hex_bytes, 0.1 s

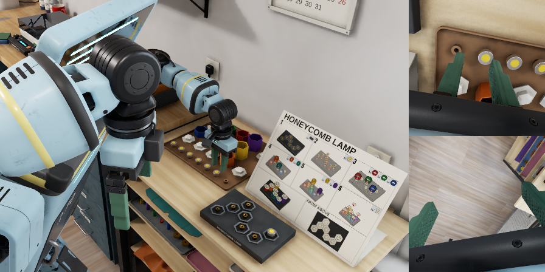R -90 428 477, 0 100 0, 15 0 99, 110. L 85 860 1117, 0 100 -1, -66 1 75, 33. Base. Camera 927, 2 55 83, 100 -4 0

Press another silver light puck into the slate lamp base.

8008008008008008000007EC834822800800800B2A800800800
